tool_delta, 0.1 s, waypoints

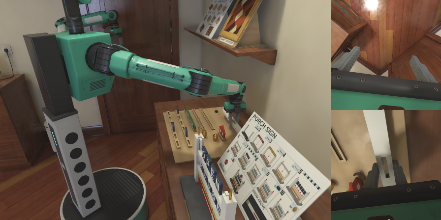R 365 642 1105, 0 100 0, 100 0 7, 29. L -376 272 1685, 0 100 0, -67 0 74, 110. Base. Camera 705, -2 44 90, 100 5 0

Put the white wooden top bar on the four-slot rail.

R462436433500500500471 L501500500500500500500 B500501500
